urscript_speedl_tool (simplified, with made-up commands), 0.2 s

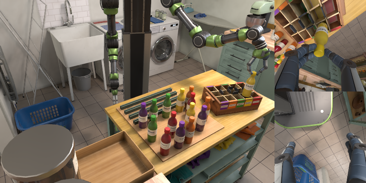R -188 1157 1549, 1 100 -9, 15 -9 -98, 126, tips 0 -75 146, 12 74 147, -12 74 147. L 718 599 1111, -15 95 -27, 95 6 -30, 17, tips 0 16 144, 12 -17 147, -12 -18 146. Base. Camera 1731, 1 56 83, 100 -1 0

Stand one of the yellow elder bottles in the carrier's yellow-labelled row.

right: speedl(in_tool([0.000, 0.000, 0.000, 0.00, 0.00, 0.00]), a=5)
right: rq_move(0)
right: set_thumb([0.000, 0.000, 0.000])
right: set_index([0.000, 0.000, 0.000])
right: set_middle([0.000, 0.000, 0.000])
left: speedl(in_tool([0.036, 0.008, 0.111, 0.00, 0.00, 0.00]), a=5)
left: rq_move(251)
left: set_thumb([0.000, 0.000, 0.000])
left: set_index([0.000, 0.000, 0.000])
left: set_middle([0.000, 0.000, 0.000])
set_base([0.000, 0.000, 0.00])
